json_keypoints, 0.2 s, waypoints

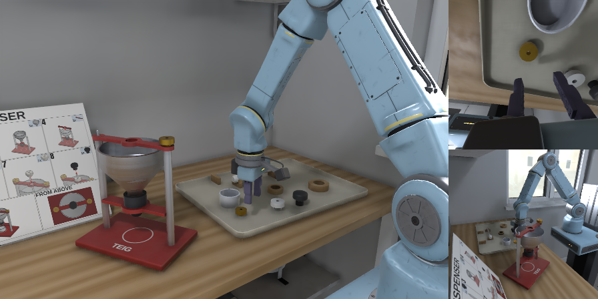R 501 -25 63, 0 0 -100, 41 -91 0, 42. Base. Camera -119 508 441, 77 -57 -30, -59 -81 1
{"arm": {"points": [501.1, -24.9, 182.8, 487.7, 3.9, 62.9, 513.4, -53.0, 62.6]}, "base": [0.0, 0.0, 0.000]}

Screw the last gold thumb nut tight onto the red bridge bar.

{"arm": {"points": [506.9, -14.1, 182.8, 493.6, 14.5, 62.9, 518.9, -42.5, 62.7]}, "base": [0.0, -0.3, 0.001]}
